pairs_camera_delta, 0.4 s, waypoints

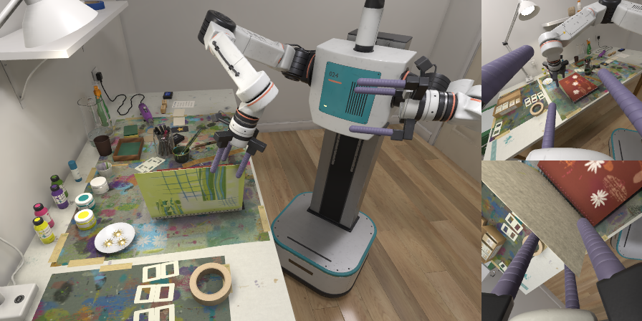R -44 19 852, -35 77 53, -13 -60 79, 72. L 277 -141 693, -94 -14 30, 33 -56 76, 116. Camera 750, 0 -81 -59

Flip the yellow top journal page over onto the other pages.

R: position x=-15 y=-51 z=+72 rotation rx=-4.8 ry=+0.8 rz=-1.5 | L: position x=+0 y=+0 z=+0 rotation rx=-0.1 ry=+0.0 rz=-0.1
